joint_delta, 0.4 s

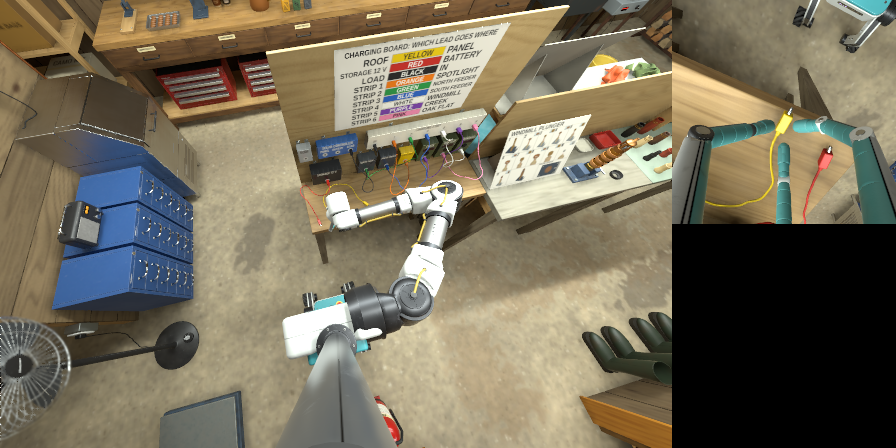R joints 80 47 -104 134 60 -80 8, 452 -114 28, 17 0 -99, 10 99 2, 25, tips 0 -19 200, 16 10 199, -16 9 200. Torso joints 426. Base. Camera 39 -21 1046, 37 -9 -93, -24 -97 0

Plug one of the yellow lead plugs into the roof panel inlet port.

R522465587348781455718496t500503499i497499500m503498500 B500500500
